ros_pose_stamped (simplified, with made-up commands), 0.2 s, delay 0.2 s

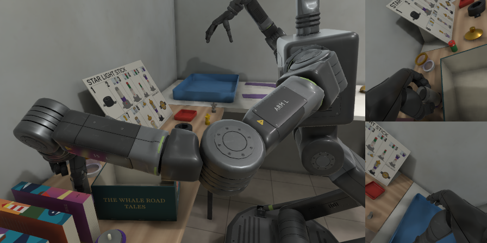R 375 -401 334, 0 0 -100, 100 0 0, 96, tips 15 -12 123, 21 106 124, 4 106 125, -13 107 122, -28 104 102. L 575 458 73, 0 0 -100, -64 76 0, 30, tips 15 -23 124, 24 -68 125, 6 -69 125, -10 -40 65, -21 -39 59. Base. Camera 198 812 415, 28 -88 -39, -96 -29 -3
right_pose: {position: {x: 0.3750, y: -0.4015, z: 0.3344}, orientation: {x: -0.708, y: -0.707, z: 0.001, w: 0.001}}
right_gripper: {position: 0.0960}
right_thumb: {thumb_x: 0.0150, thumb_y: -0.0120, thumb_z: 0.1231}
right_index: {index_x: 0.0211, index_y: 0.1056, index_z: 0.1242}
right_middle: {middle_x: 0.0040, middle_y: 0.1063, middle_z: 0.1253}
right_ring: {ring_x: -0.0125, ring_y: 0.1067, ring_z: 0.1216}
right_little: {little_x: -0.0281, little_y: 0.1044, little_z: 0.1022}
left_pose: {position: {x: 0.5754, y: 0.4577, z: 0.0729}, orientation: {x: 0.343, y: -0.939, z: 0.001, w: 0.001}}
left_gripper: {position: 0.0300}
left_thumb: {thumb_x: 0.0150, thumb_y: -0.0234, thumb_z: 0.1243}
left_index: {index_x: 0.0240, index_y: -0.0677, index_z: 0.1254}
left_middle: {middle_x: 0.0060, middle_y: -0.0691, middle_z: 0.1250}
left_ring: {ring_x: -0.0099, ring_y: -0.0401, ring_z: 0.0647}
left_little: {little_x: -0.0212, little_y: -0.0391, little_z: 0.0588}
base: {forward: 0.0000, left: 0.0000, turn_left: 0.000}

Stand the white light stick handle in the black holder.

right_pose: {position: {x: 0.3751, y: -0.4017, z: 0.3343}, orientation: {x: -0.708, y: -0.707, z: 0.001, w: 0.001}}
left_pose: {position: {x: 0.5763, y: 0.4577, z: 0.0771}, orientation: {x: 0.343, y: -0.939, z: 0.001, w: 0.001}}
left_gripper: {position: 0.0143}
left_thumb: {thumb_x: 0.0169, thumb_y: -0.0398, thumb_z: 0.1202}
left_index: {index_x: 0.0230, index_y: -0.0592, index_z: 0.1234}
left_middle: {middle_x: 0.0060, middle_y: -0.0636, middle_z: 0.1230}
left_ring: {ring_x: -0.0099, ring_y: -0.0400, ring_z: 0.0608}
left_little: {little_x: -0.0199, little_y: -0.0391, little_z: 0.0546}
base: {forward: 0.0000, left: -0.0001, turn_left: 0.000}
